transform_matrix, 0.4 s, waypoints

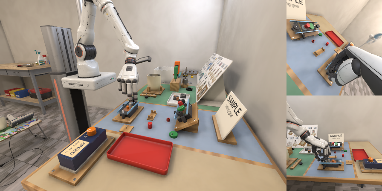R 489 -160 70, 0 0 -100, 26 -97 0, 20, tips 22 43 177, 34 84 178, 9 83 178, -14 57 94, -31 55 85. Base. Camera 774 -805 340, -31 89 -34, 95 32 -3
matrix: 0.966 0.258 0.001 0.489 0.258 -0.966 0.003 -0.160 0.002 -0.003 -1.000 0.070; gripper: 0.020; thumb: 0.022 0.043 0.177; index: 0.034 0.084 0.178; middle: 0.009 0.083 0.178; ring: -0.014 0.057 0.094; little: -0.031 0.055 0.085
base: 0.000 0.000 0.000

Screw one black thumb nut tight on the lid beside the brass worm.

matrix: 0.847 -0.531 -0.001 0.492 -0.531 -0.847 -0.003 -0.159 0.000 0.003 -1.000 0.070; gripper: 0.002; thumb: 0.022 0.055 0.174; index: 0.033 0.079 0.177; middle: 0.008 0.078 0.176; ring: -0.014 0.057 0.090; little: -0.030 0.055 0.081
base: 0.000 0.000 -0.001
